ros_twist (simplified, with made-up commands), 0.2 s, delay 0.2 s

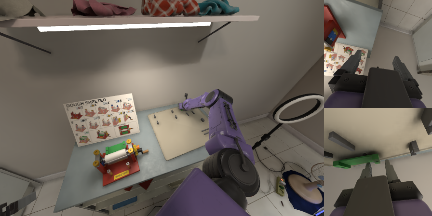R 558 -707 43, 59 -38 -71, 54 84 0, 40. L 510 296 205, 54 -19 -82, 34 94 0, 94. Base. Head -42 42. Camera 112 -57 717, 55 -50 -67, -67 -74 0

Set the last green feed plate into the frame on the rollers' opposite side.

right_twist: {linear: {x: 0.000, y: 0.000, z: 0.000}, angular: {x: 0.00, y: 0.00, z: 0.00}}
right_gripper: {position: 0.040}
left_twist: {linear: {x: 0.000, y: 0.000, z: 0.000}, angular: {x: 0.00, y: 0.00, z: 0.00}}
left_gripper: {position: 0.094}
cmd_vel: {linear: {x: 0.000, y: 0.000}, angular: {z: 0.00}}
head: {pan: 0.00, tilt: 0.00}
